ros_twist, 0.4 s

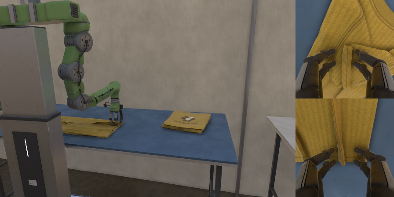R 330 -290 25, 0 0 -100, 100 -6 0, 47, tips 18 -32 147, 18 31 147, -18 32 147, -18 -31 147. L 252 212 31, 0 0 -100, 88 47 0, 47, tips 18 32 147, 18 -31 147, -18 -31 147, -18 31 147. Base. Camera -994 -793 548, 95 20 -24, 20 -98 -2

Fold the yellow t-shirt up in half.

right_twist: {linear: {x: -0.005, y: 0.001, z: -0.001}, angular: {x: 0.00, y: 0.00, z: 0.00}}
right_gripper: {position: 0.045}
right_thumb: {thumb_x: 0.000, thumb_y: 0.000, thumb_z: 0.000}
right_index: {index_x: 0.000, index_y: -0.002, index_z: 0.000}
right_middle: {middle_x: 0.000, middle_y: 0.000, middle_z: 0.000}
right_ring: {ring_x: 0.000, ring_y: 0.000, ring_z: 0.000}
left_twist: {linear: {x: -0.006, y: -0.002, z: 0.000}, angular: {x: 0.00, y: 0.00, z: 0.00}}
left_gripper: {position: 0.045}
left_thumb: {thumb_x: 0.000, thumb_y: 0.000, thumb_z: 0.000}
left_index: {index_x: 0.000, index_y: 0.000, index_z: 0.000}
left_middle: {middle_x: 0.000, middle_y: 0.000, middle_z: 0.000}
left_ring: {ring_x: 0.000, ring_y: 0.000, ring_z: 0.000}
cmd_vel: {linear: {x: 0.000, y: 0.000}, angular: {z: 0.000}}
